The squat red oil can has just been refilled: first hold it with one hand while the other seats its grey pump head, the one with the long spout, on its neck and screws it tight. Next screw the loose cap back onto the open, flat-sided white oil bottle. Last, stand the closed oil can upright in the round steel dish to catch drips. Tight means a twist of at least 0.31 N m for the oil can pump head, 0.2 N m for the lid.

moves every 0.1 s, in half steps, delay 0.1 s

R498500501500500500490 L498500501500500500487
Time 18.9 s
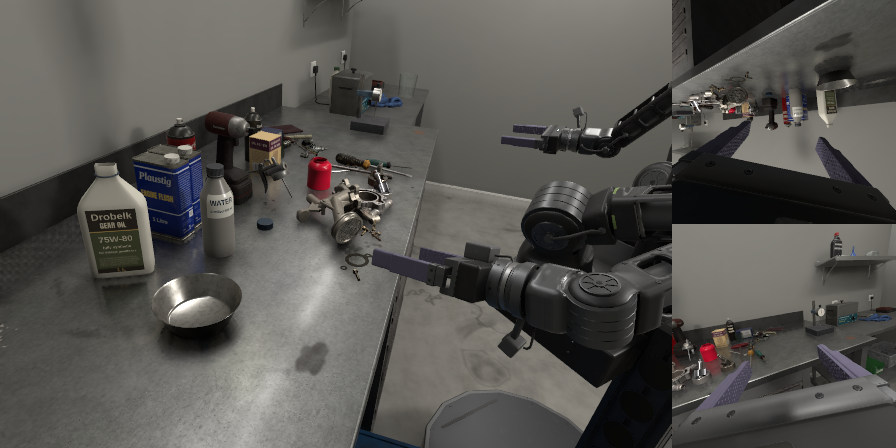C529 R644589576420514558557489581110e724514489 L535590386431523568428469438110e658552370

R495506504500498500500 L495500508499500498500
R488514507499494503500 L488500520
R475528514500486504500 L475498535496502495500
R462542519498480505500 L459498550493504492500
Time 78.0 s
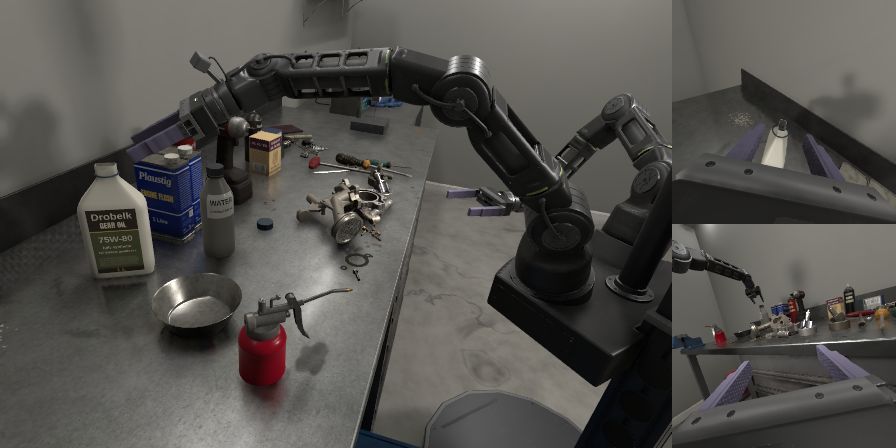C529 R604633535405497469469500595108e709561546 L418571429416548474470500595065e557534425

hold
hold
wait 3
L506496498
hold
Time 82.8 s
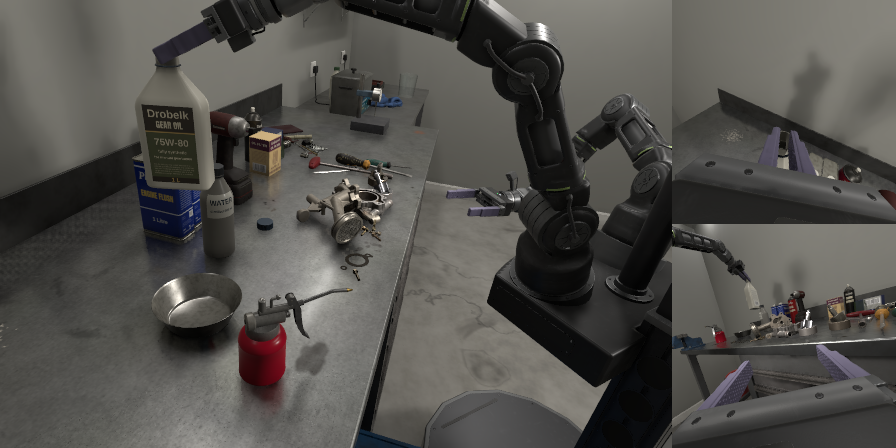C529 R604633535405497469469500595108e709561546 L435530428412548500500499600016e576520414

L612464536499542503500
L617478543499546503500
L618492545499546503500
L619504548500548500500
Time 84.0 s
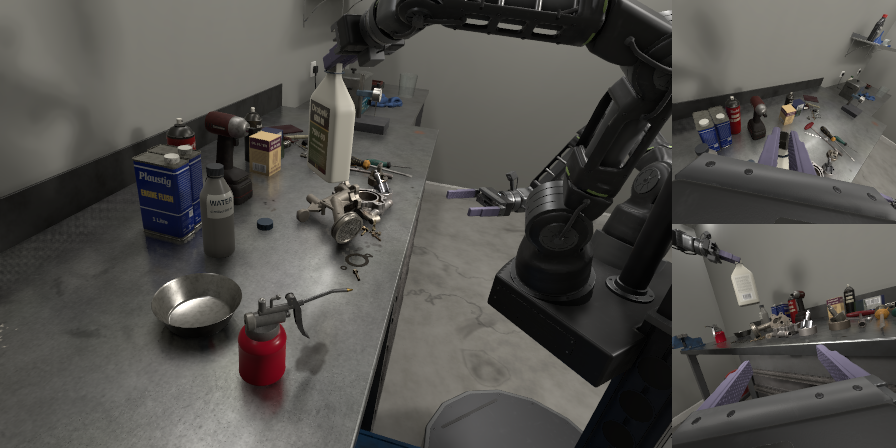C529 R604633535405497469469500595108e709561546 L505534466461547579590500544016e616512401

L565524597500548500500
L566522599502546499500
L572522599500546500500
L579520594500544500500
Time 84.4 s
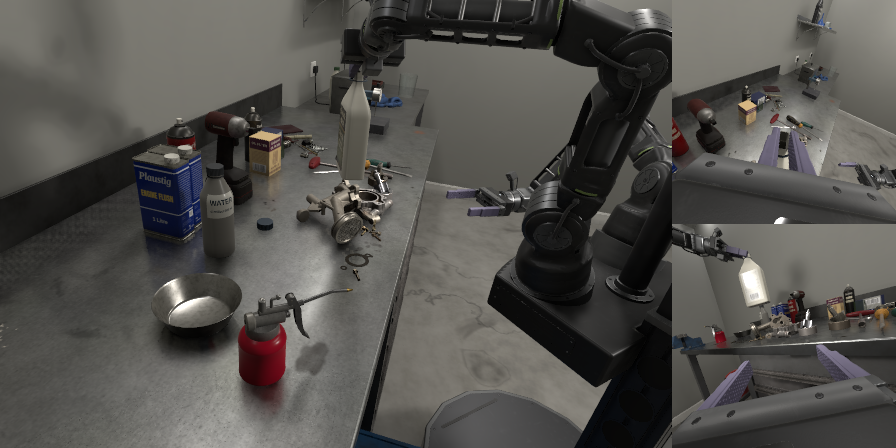C529 R604633535405497469469500595108e709561546 L519540488492547588600500509016e607513401

L586518589500542500500
L591516585500542500500
L593516580500540500500
L597516574502540499500
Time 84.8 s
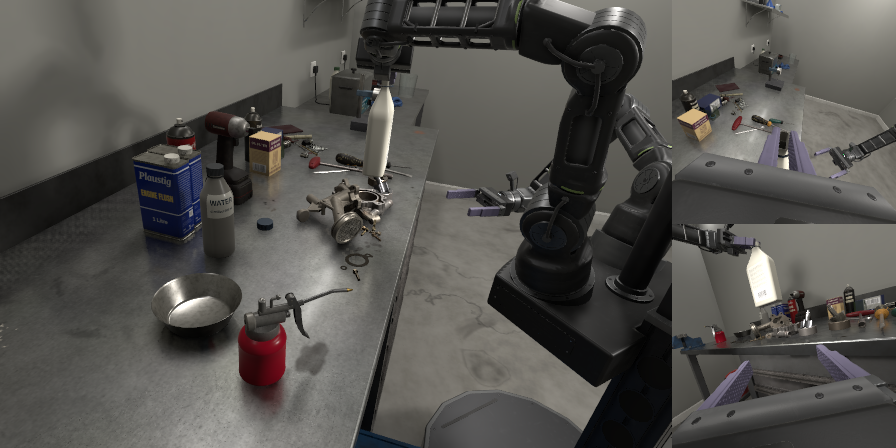C529 R604633535405497469469500595108e709561546 L538545509521547586597500476016e597513405

L603520568502540499500
L603522561500538500500
L606528554500538500500
L608534546500538500500
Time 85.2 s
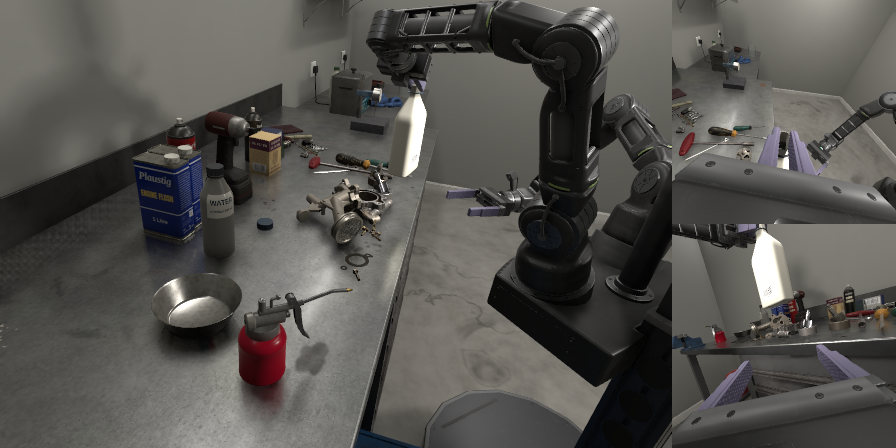C529 R604633535405497469469500595108e709561546 L561550524545547576586500448016e590514412

L609538539500540500500
L609542533498540501500
L611544526500542500500
L610546520500544500500
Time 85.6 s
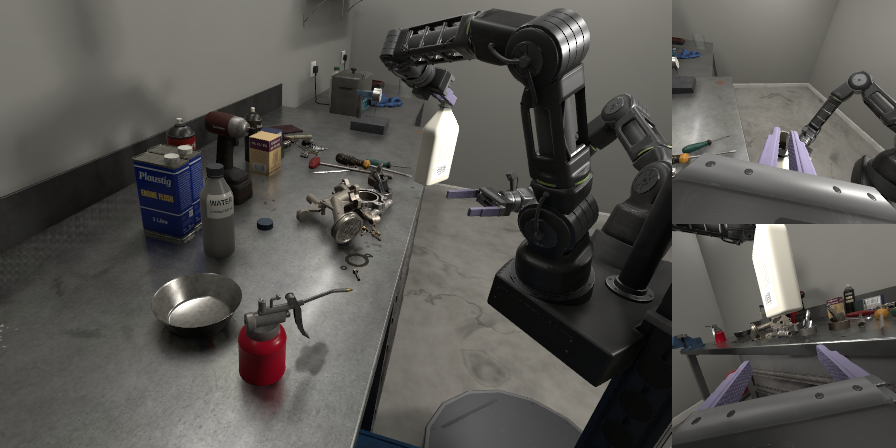C529 R604633535405497469469500595108e709561546 L585560533566547558566500425016e584515420

L601550513499542498500
L589556509499538498500
L567564502500528500500
L545572500501520502500
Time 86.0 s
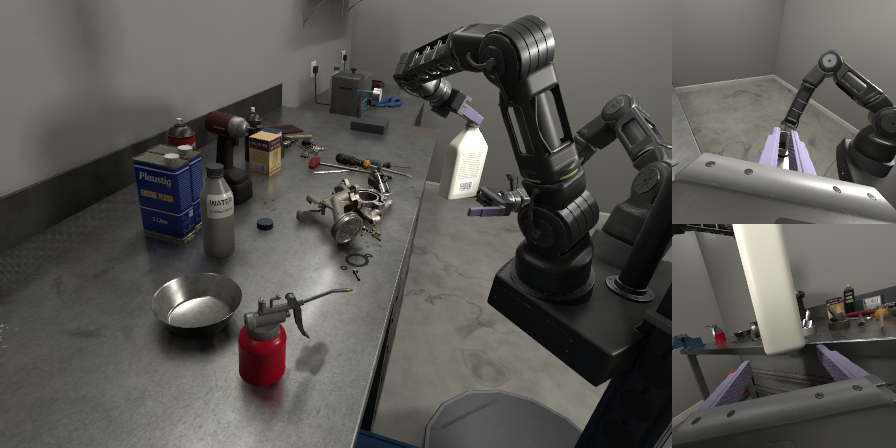C529 R604633535405497469469500595108e709561546 L604571536580546538542500409016e578518434

L525580497498512501500e472524534
L509588496e471526530
L499588496
L499586496500500500500
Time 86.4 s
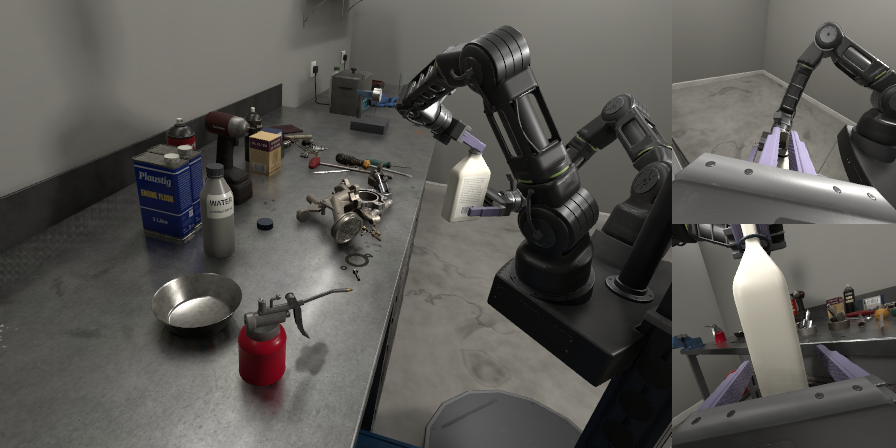C529 R604633535405497469469500595108e709561546 L611592537583547529533500406016e573523442

L498576494
L499564496
L500544496
L500528496
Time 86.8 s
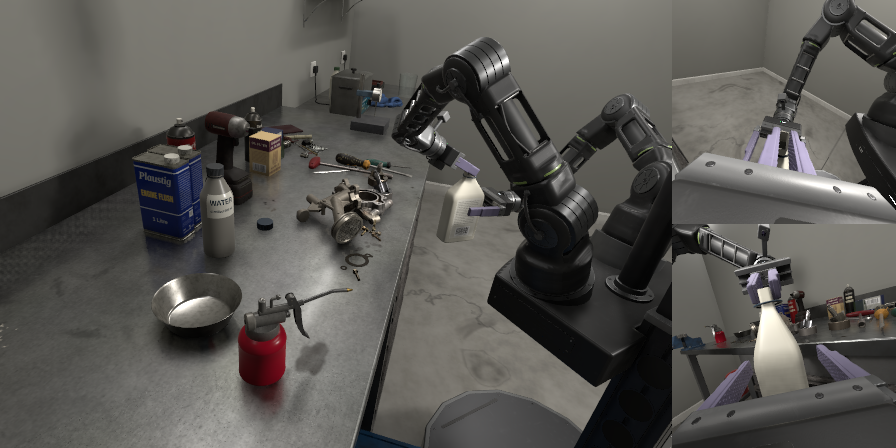C529 R604633535405497469469500595108e709561546 L611609537583547529533501406016e568528447

L499514498
L499504498
hold
hold
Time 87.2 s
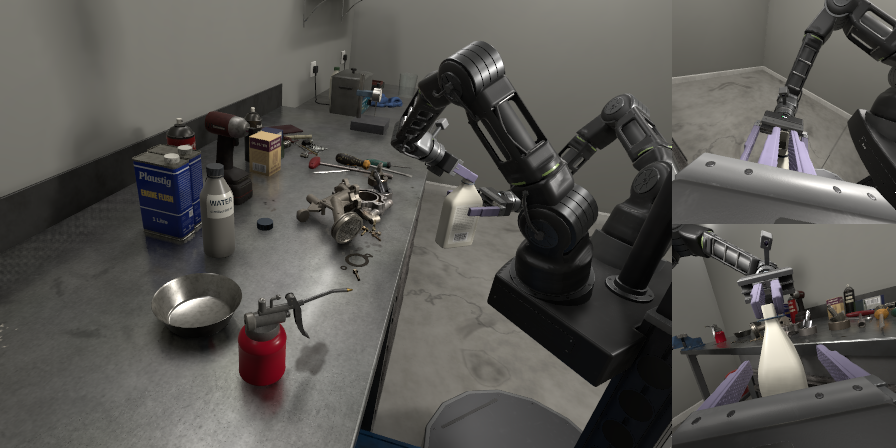C529 R604633535405497469469500595108e709561546 L611612537583547529533500406016e567530449

hold
hold
hold
L499496498
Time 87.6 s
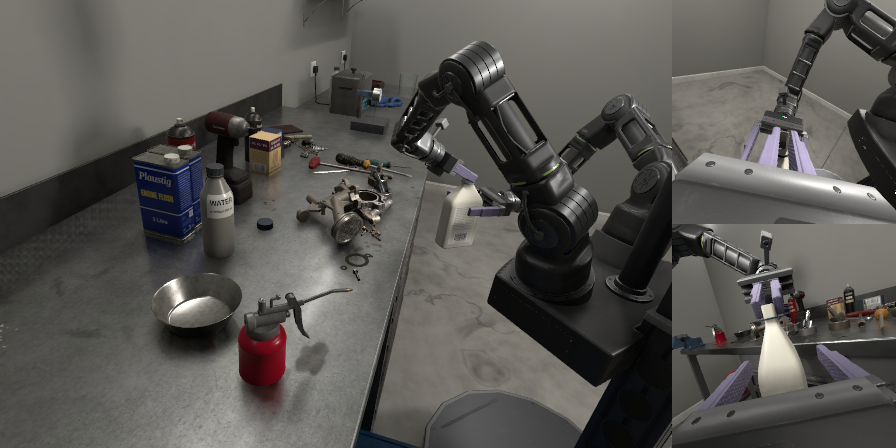C529 R604633535405497469469500595108e709561546 L611612537583547529533500406016e567530449

hold
hold
L499496498
hold
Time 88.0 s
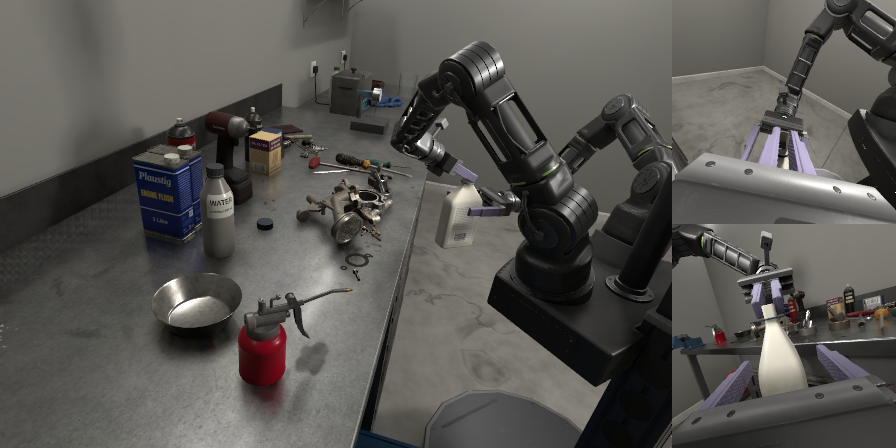C529 R604633535405497469469500595108e709561546 L611612537583547529533500406016e567530449

R501498497500500500460
R501498497500500500460
R501498497500500500460
hold
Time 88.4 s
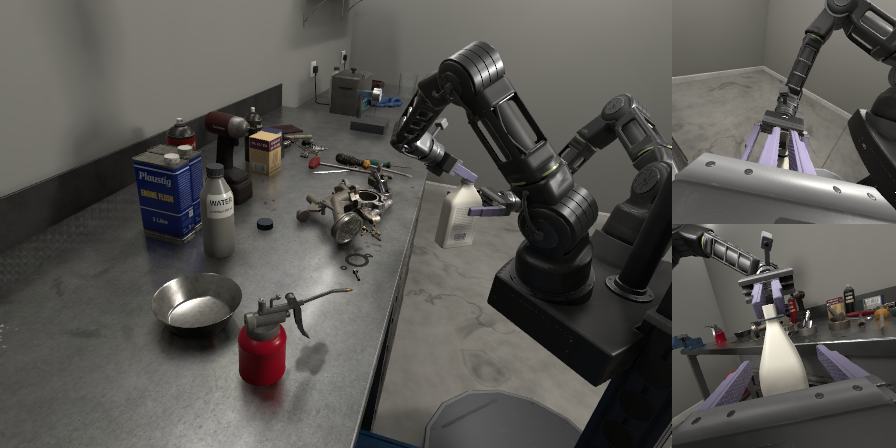C529 R604633535405497469469500595108e709561546 L611612537583547529533500406016e567530449

hold
R500498500500500500460
R500498500500500500460
R501500497500500500460
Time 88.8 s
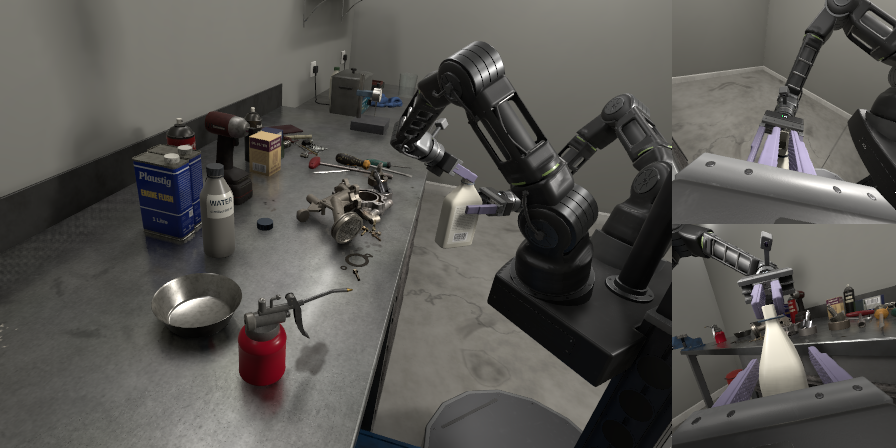C529 R604633535405497469469500595077e709561546 L611612537583547529533500406016e567530449

R501500497500500500460
R501498497500500500460
R501498497501500502460
R500498500501502502490
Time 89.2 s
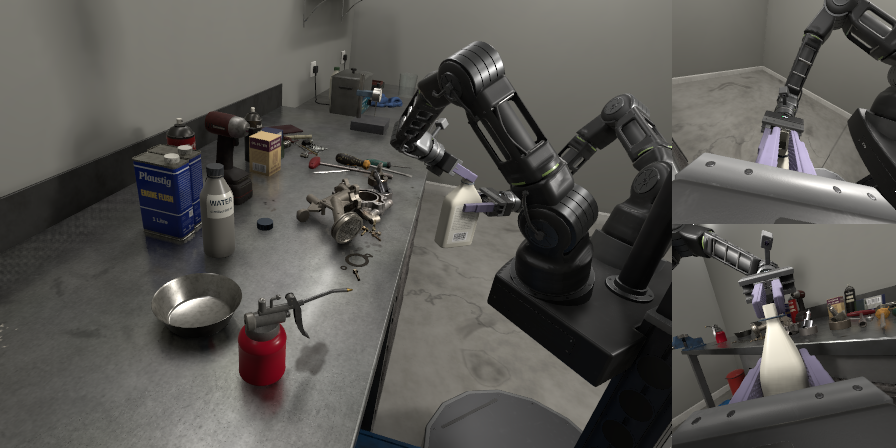C529 R604633535405497469469500595053e709561546 L611612537583547529532501405016e567530449

R500498500500502500490
R500498500500502500490
hold
hold
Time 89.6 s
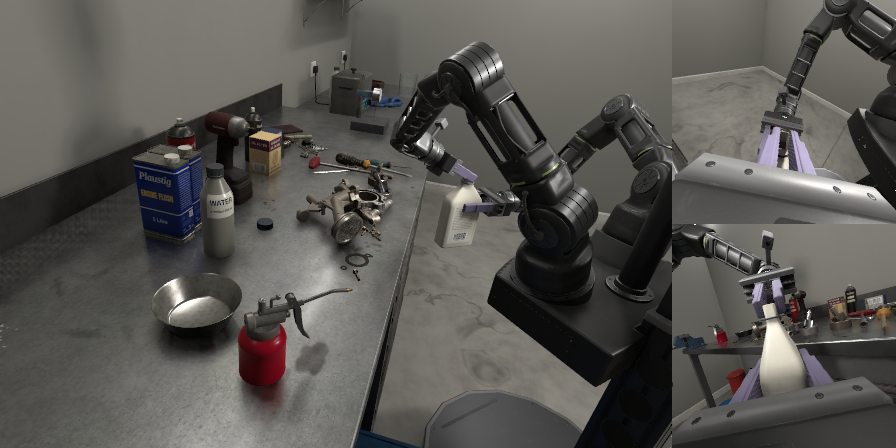C529 R604633534405497468468500595053e709561546 L611612537583547529532501405016e567531449

R503498501
hold
hold
R500498500
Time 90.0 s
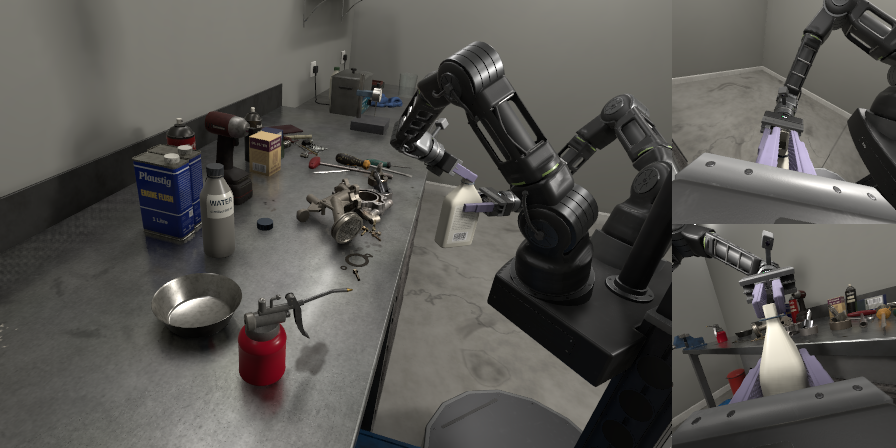C529 R604633535405497468468500595053e709561546 L611612537583547529532501405016e567531449

hold
hold
L501500497499498498529
hold
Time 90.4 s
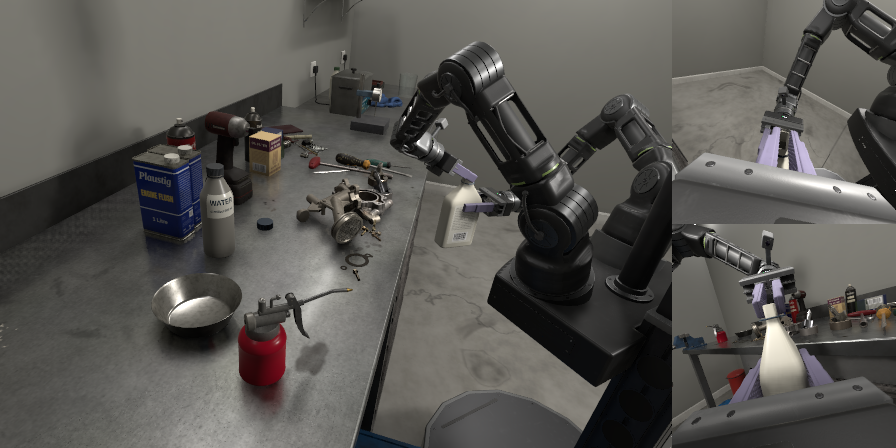C529 R604633535405497468468500595053e709561546 L611612537583547529532501405016e567531449

L501498497
hold
hold
hold
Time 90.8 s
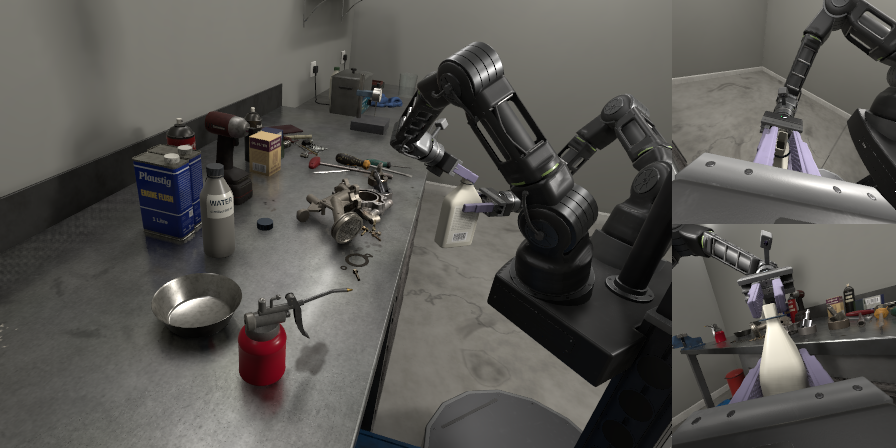C529 R604633535405498469469500595053e709561546 L611612537584547529532500405027e566531449

hold
hold
hold
hold
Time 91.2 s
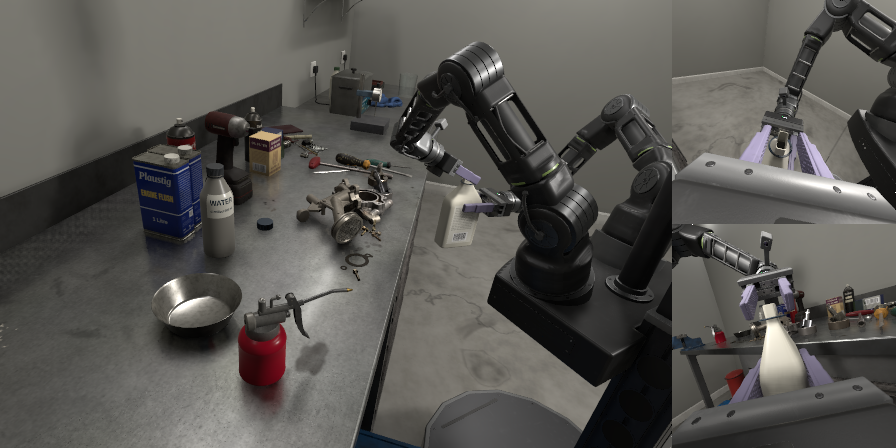C529 R604633535405497469469500595053e709561546 L611612537584547529533500406045e566531449

L499496496
L494492496
L487482494
L477470490
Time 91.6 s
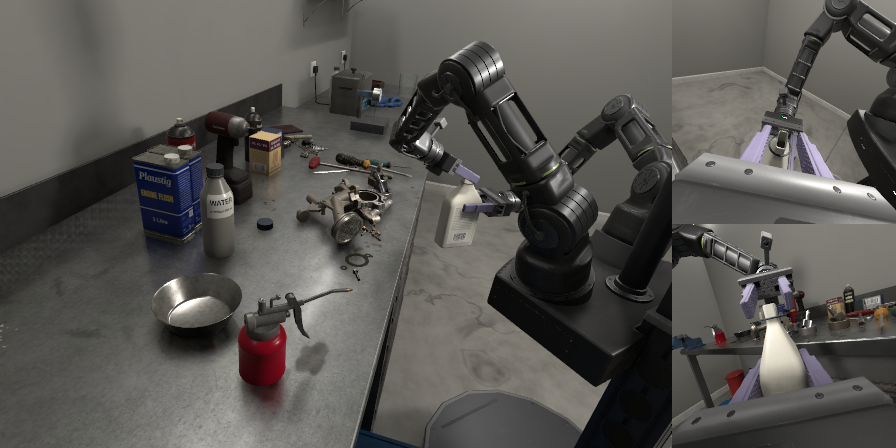C529 R604633535405497469469500595053e709561546 L610611536584547529533500406045e567530449

L460462485498496501520
L442458482496488501500
L423462478494480502500
L407472476493470503500
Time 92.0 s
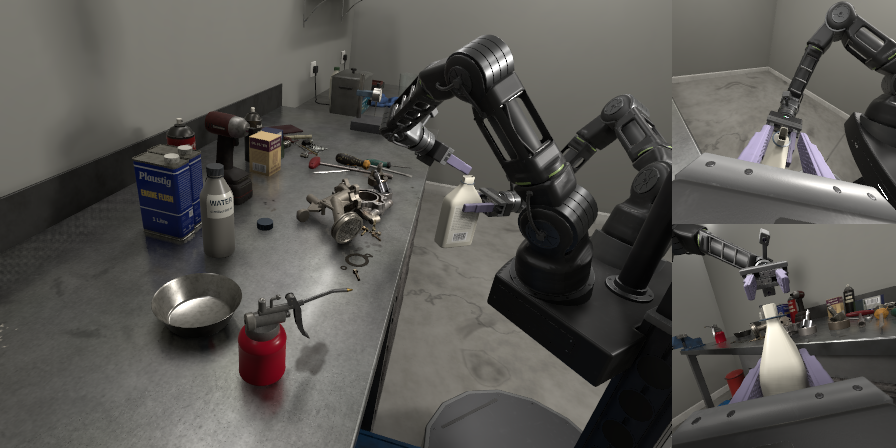C529 R604633535405497469469500595053e709561546 L601604534582548532537499407047e568527443

L398482473490462502500
L391490467488456502500
L389494461486454503500
L390496454486454503500
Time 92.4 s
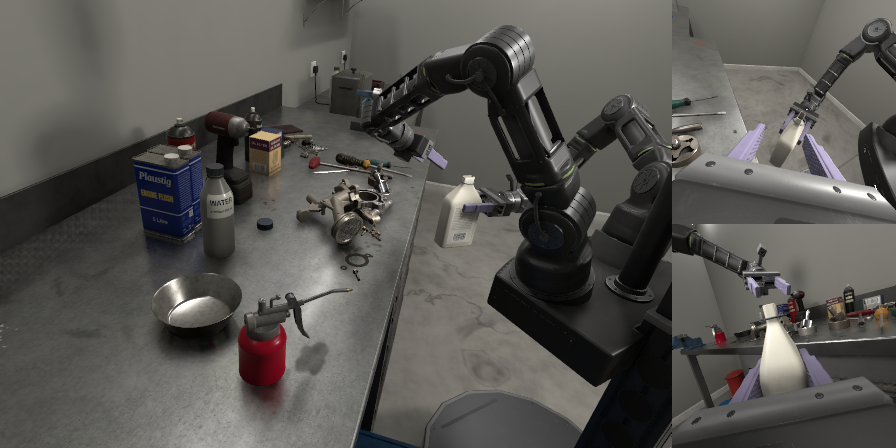C529 R604633535405497469469500595053e709561546 L575600527567553552565492424065e571522432

L392496447487452505500
L395496439487452505500
L396496435486452503500
L396498435486452503500
